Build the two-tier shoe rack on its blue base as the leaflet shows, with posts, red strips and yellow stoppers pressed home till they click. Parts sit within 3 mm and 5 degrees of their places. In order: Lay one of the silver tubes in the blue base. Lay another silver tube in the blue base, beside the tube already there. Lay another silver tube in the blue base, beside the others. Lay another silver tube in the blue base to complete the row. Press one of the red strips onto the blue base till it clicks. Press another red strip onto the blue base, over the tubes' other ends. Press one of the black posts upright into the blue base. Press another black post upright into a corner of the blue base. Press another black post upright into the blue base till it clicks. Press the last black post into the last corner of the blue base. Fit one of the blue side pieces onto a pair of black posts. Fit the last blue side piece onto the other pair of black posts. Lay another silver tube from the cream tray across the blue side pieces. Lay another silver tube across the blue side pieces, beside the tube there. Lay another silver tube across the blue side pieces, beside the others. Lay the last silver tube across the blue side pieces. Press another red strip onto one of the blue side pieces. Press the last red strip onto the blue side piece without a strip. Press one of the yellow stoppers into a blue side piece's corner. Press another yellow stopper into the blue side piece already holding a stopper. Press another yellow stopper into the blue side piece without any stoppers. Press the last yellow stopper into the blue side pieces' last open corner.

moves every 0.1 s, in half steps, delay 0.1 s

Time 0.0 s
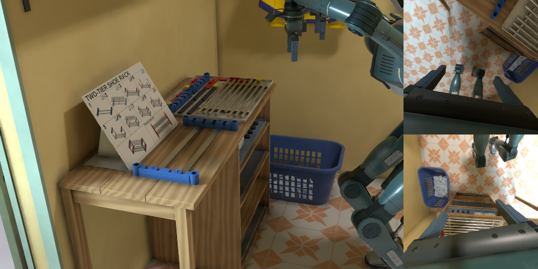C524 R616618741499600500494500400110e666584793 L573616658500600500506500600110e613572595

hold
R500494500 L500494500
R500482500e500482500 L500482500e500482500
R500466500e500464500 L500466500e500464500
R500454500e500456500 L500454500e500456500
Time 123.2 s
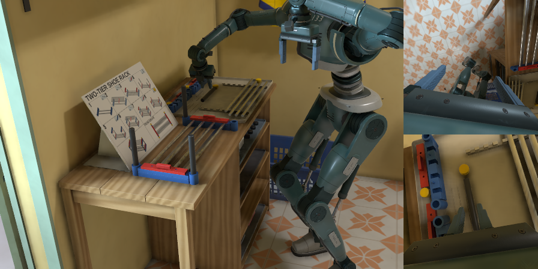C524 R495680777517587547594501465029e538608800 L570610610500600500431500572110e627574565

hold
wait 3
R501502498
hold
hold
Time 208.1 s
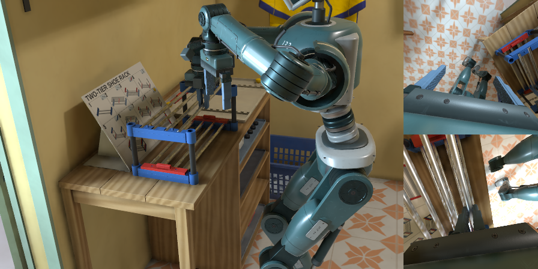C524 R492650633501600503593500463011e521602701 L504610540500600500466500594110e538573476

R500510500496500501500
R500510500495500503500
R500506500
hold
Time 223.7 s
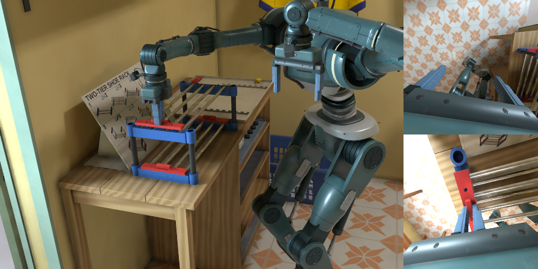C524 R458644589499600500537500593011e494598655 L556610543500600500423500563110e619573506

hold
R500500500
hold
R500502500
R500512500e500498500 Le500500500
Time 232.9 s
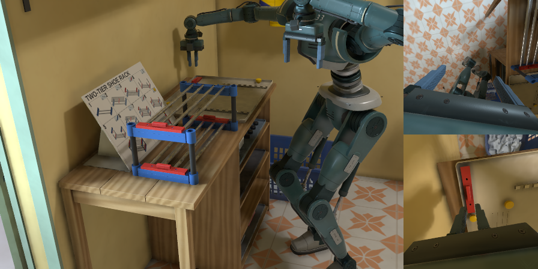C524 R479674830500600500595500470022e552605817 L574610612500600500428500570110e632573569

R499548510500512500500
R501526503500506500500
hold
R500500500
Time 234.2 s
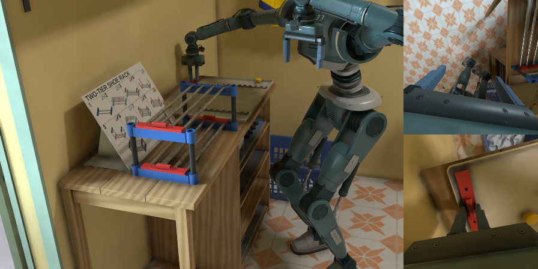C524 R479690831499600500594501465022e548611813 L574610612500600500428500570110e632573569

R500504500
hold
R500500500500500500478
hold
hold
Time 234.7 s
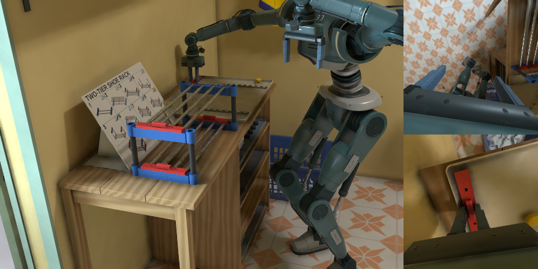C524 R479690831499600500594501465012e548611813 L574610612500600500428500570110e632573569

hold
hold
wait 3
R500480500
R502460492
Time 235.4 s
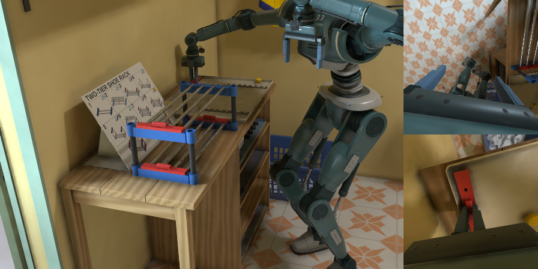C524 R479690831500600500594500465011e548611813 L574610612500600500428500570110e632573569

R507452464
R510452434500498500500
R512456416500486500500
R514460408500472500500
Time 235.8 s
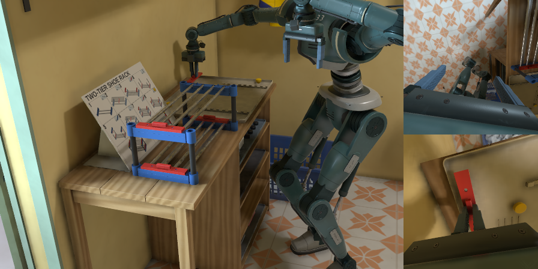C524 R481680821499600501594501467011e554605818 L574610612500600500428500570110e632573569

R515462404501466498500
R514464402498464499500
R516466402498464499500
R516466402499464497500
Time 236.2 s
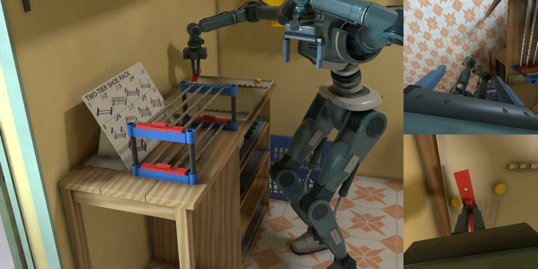C524 R484671800499600500600501492011e556604819 L574610612500600500428500570110e632573569

R514466402500464500500e480496490
R516468402500466500500e479496487
R516466402498466499500e474498483
R516466402499464497500
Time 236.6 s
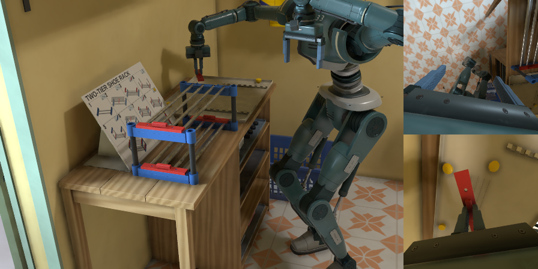C524 R488663775499600500597501522011e551603816 L574610612500600500428500570110e632573569

R516468402501464498500
R516468402500464500500
R513466404498466499500
R514466402498466499500
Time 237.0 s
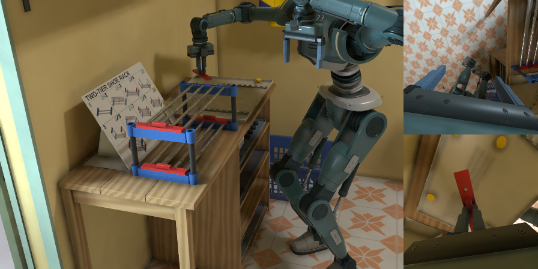C524 R491656756499600500589501545011e542604809 L574610612500600500428500570110e632573570

R516468402500464500500
R516466402500464500500e450488445
R516466402500466500500e452490439
R515466404500466500500e455494436
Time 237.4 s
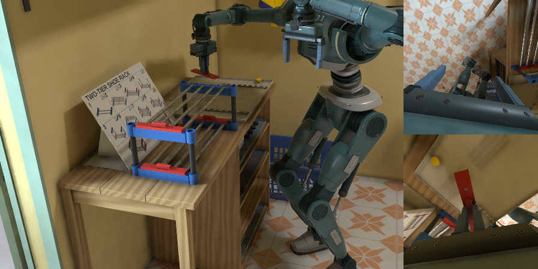C524 R494649734499600500574500568011e531603796 L574610612500600500428500570110e632573570

R515470404498464499500e457490430
R513468404498464499500e460486427
R513466404500466500500
R513468412500468500500
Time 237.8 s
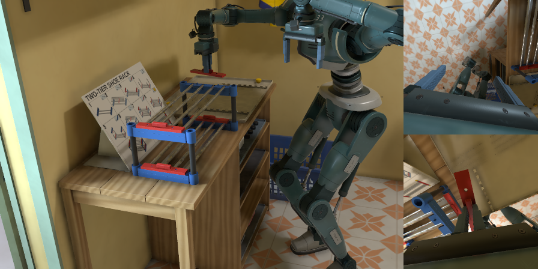C524 R498641713500600500552500585011e522600780 L574610612500600500428500570110e632573570

R511476430500476500500
R509484452500484500500
R505494478498492499500
R500498494
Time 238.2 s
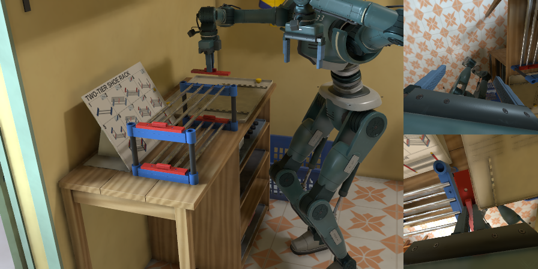C524 R500637699500600500538500593011e519598770 L574610612500600500428500570110e632573570

hold
hold
R493502481
R485506462
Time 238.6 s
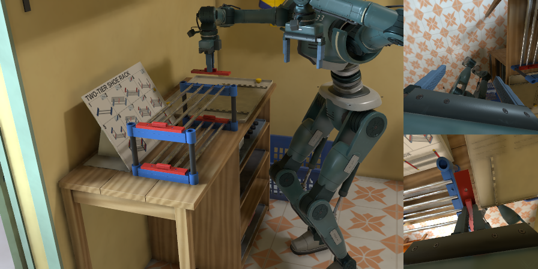C524 R500637698500600499538501593011e519598768 L574610612500600500428500570110e632573570

R484514457502498501500
R486522464
R491526481499500502500
R496524492
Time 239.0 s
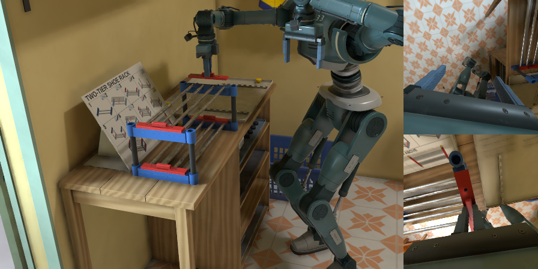C524 R497640690500600500537500593011e518600760 L574610612500600500428500570110e632573569

R499522497
R500520500
R500512500
R500504500
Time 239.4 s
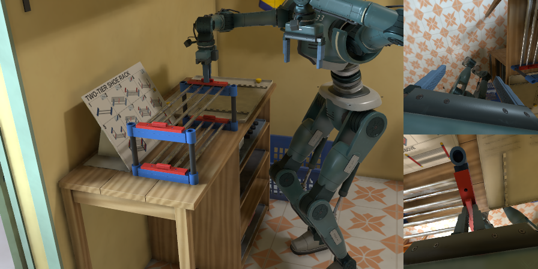C524 R496645689499600500537500593011e518602761 L574610612500600500428500570110e632573570

hold
hold
R500510500
R500522500
R500532500
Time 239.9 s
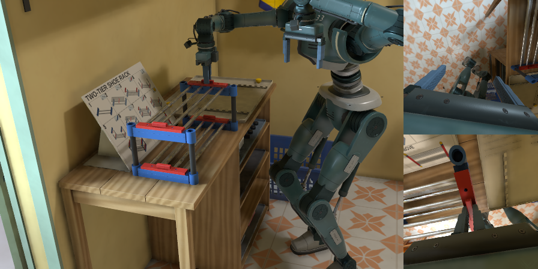C524 R496646689499600500537501593011e518602761 L574610612500600500428500570110e632573569

R499540502
hold
R500540500
hold
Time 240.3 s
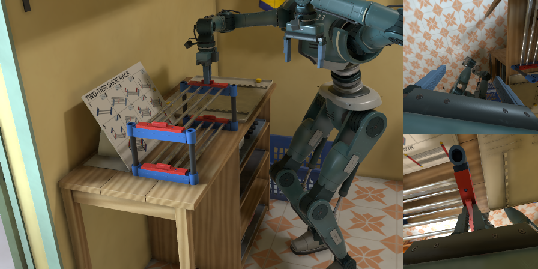C524 R496646689499600499537501593011e518603761 L574610612500600500428500570110e632573569

hold
R500524500
R500510500e501496504
R500500500
R500494500
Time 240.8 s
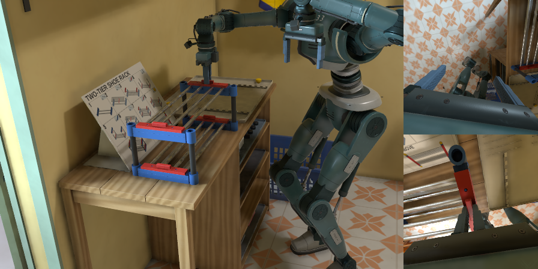C524 R496646689499600500537500593011e518602761 L574610612500600500428500570110e632574569

R500492500
hold
hold
hold
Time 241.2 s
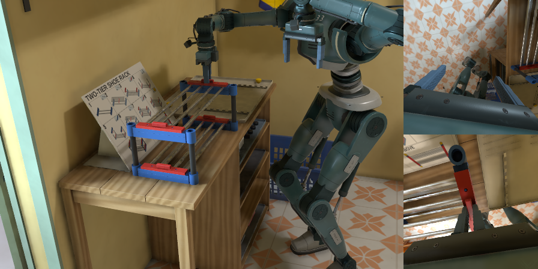C524 R496645689499600500537500593011e518601761 L574610612500600500428500570110e632573570

R500504500
R500508500500500500511
hold
hold
hold
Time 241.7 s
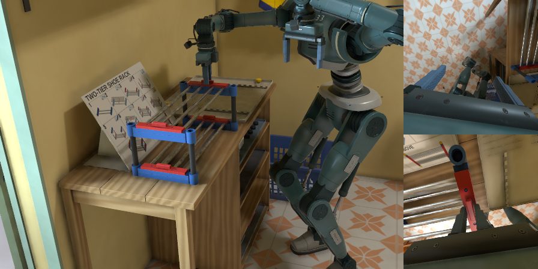C524 R496646689499600500537500593022e518602761 L574610612500600500428500570110e632573570

R500498500
R500482500
R503464505500500500515
R511466533
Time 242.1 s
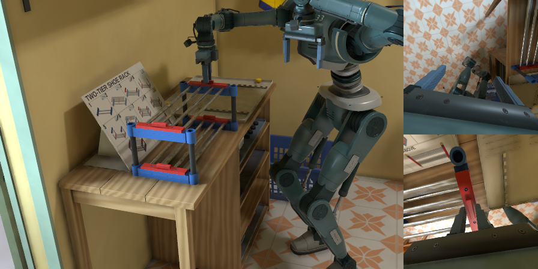C524 R497642690499600500537500593022e518600761 L574610612500600500428500570110e632573569

R520480563500502500500
R528498584502514501500
R531514594504524501500
R533524596504530501500
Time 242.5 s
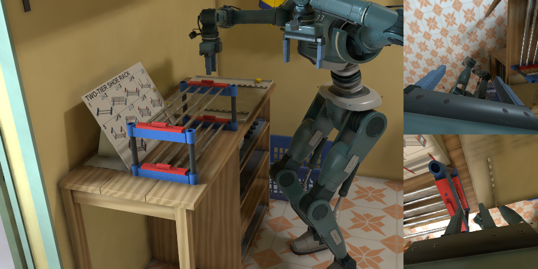C524 R503641710498600501548500588037e521601778 L574610612500600500428500570110e632573570

R533528596504532499500e540506592
R531530596504534499500
R531530594504534501500
R533530594504532501500
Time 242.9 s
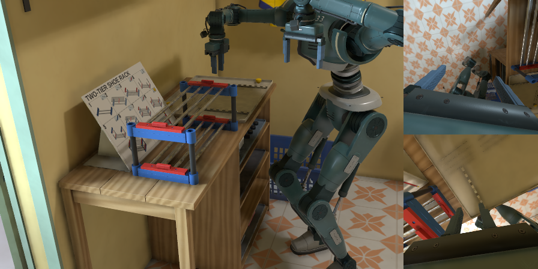C524 R509647728498600504567498574037e532602797 L574610612500600500428500570110e632574570

R536530593504532501500
R538532594504532501500
R538532594504532501500
R538532592504534501500
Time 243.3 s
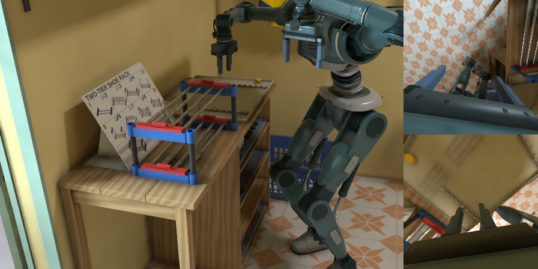C524 R517654749498600507583498556037e548603814 L574610612500600500428500570110e632574570

R541532590506534500500
R543530591506532500500
R545530590504532501500
R546530588504532501500
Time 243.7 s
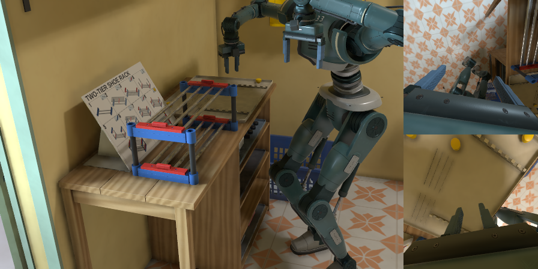C524 R527661770499599510595497533037e569598826 L574610612500600500428500570110e632574570

R548532586504532501500
R551532585504532501500
R551530585504532501500
R553530586504532501500e589466503
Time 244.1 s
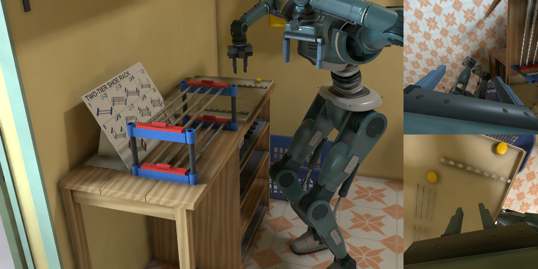C524 R538668789501599513600498508037e590590829 L574610612500600500428500570110e632574570

R555530584504532501500e581472494
R556532582504534501500e576470492
R557530581506532502500e567476487
R558528577506532502500e563480486
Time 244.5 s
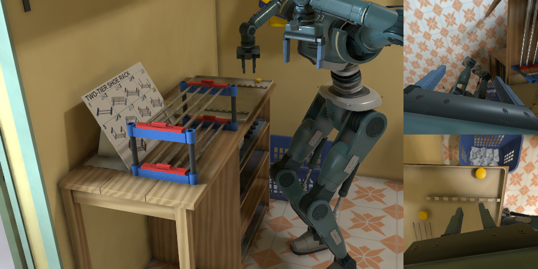C524 R550675808503599516599499483037e607584828 L574610612500600500428500570110e632573569

R558528570504530501500e553482485
R545522556502524501500
R530514537502516501500
R516506517
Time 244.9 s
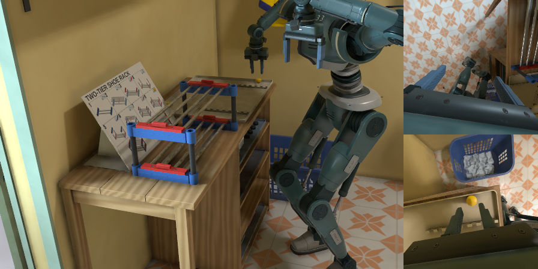C524 R560680820505598517594501465037e616581825 L574610612500600500428500570110e632573570

hold
hold
R498500499
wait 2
R500516500
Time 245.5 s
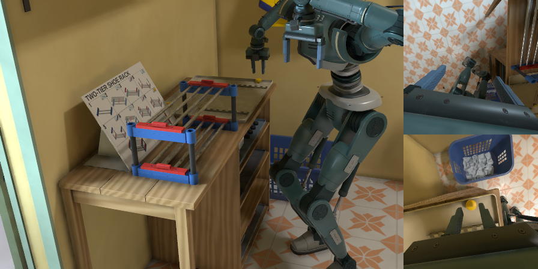C524 R561680821505598517594501465037e616581825 L574610612500600500428500570110e632573570

R500530500
R497534501
R498532499e485520508
R500528500e487516507
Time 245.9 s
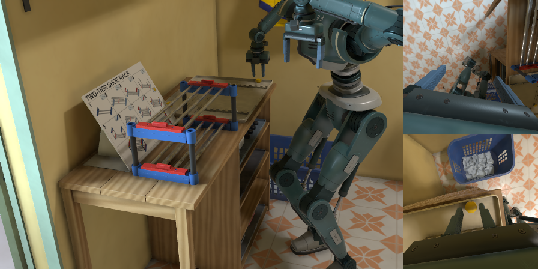C524 R561686821505598517594501465037e612584827 L574610612500600500428500570110e632573570

R500522500
R502512501
hold
R500500500
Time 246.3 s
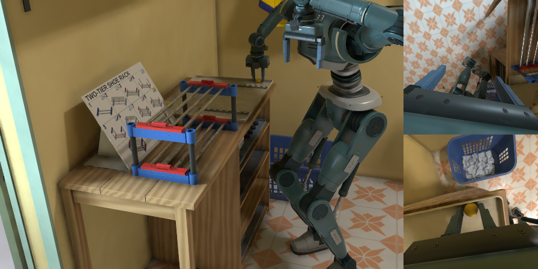C524 R561690821505598517594501465037e610585827 L574610612500600500428500570110e632573569

R498500499500500500483
hold
R500500500
hold
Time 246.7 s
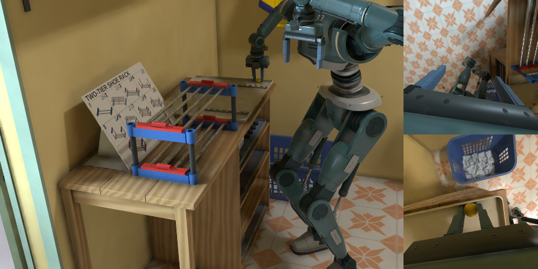C524 R561690821505598517594501465028e610585827 L574610612500600500428500570110e632573569

hold
hold
R500480500
R495458494
R478452470
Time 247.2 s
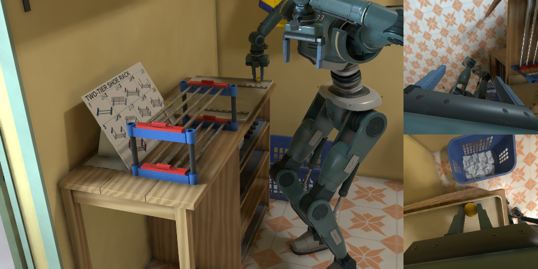C524 R560686820505598517594501465028e612583826 L574610612500600500428500570110e632573569

R459456445500498500500e479508506
R445458428500486500500e461520511
R440462423500472500500e446524512
R438464422500464500500e434528511
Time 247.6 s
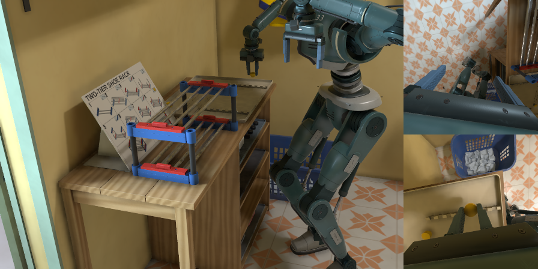C524 R549676806503598518597501475028e605586828 L574610612500600500428500570110e632573569

R437466420500464500500
R437466420500464500500
R435466419500464500500
R435468419498466499500
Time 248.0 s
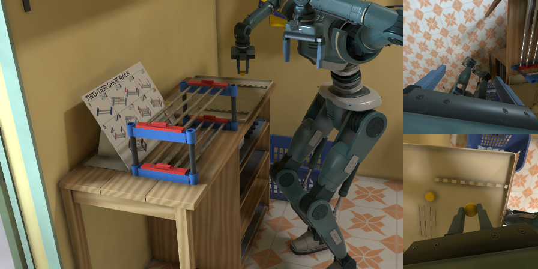C524 R535668788499598518600501503028e586593829 L574610612500600500428500570110e632573570

R437470420498466499500
R437468420500464500500
R437468420500464500500
R435468419500464500500
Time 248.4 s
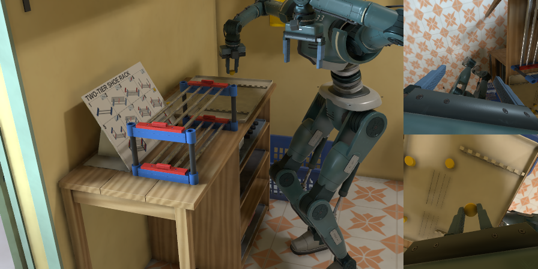C524 R521661769495598517595500530028e564600823 L574610612500600500428500570110e632573570

R435468419499466502500e407512450
R437468420499466502500
R437466420499464502500
R438468418500464500500
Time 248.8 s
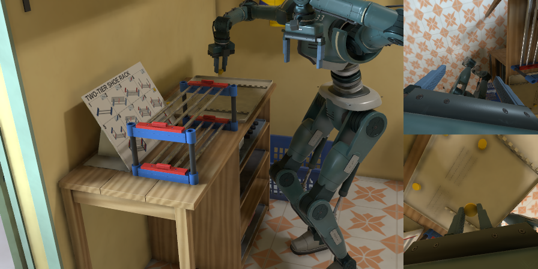C524 R507654751490598515584501554028e544602811 L574610612500600500428500570110e632573569

R438468418500464500500
R438468418500464500500
R436468417499466502500
R435468419499466502500
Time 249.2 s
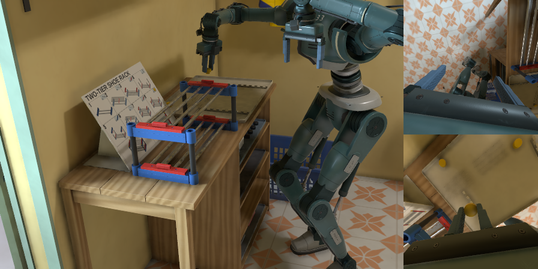C524 R493646733487598512566500575028e530601795 L574610612500600500428500570110e632573569

R437466420499464502500
R439468420499466502500
R444470424497468501500e469478425 Le500500500
R456476440497474501500
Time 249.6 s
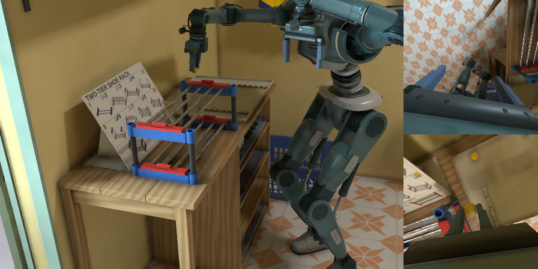C524 R480639715484598508544500590028e521598777 L574610612500600500428500570110e632573569

R468484461500482500500
R483494482
R495498496499498502500
R499500502
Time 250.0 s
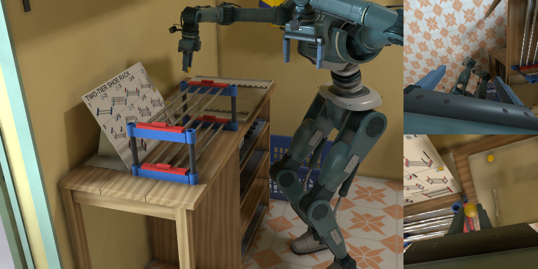C524 R476637709483598506537500593028e520596771 L574610612500600500428500570110e632573569

hold
R499502496
R492504479
R485506462501500498500
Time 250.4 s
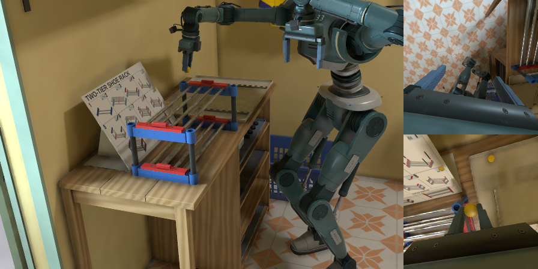C524 R475637708483598506537501593028e519597769 L574610612500600500428500570110e632573569

R483512455
R483520459
R491524476
R497526491
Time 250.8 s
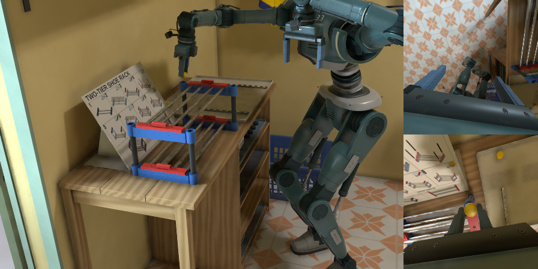C524 R472641700484598507537500593028e518598760 L574610612500600500428500570110e632573569

R499524497
R500520500
R502512501
R500504500
